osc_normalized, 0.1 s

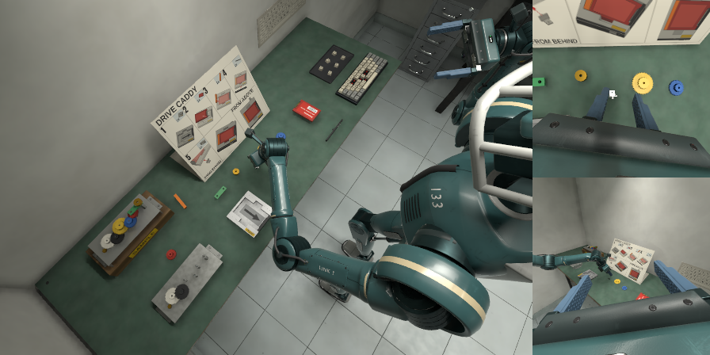R 283 -300 460, 77 61 -18, 63 -72 28, 110. L 597 49 80, 44 -12 -89, -26 -96 1, 42. Base. Camera 267 402 961, 26 -31 -91, -79 -62 -2

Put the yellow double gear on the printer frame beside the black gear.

[0.000, 0.000, 0.000, 0.000, 0.000, 0.000, -1.00, 0.019, -0.100, -0.030, -0.006, -0.003, -0.043, 0.24, 0.000, 0.000, 0.000]
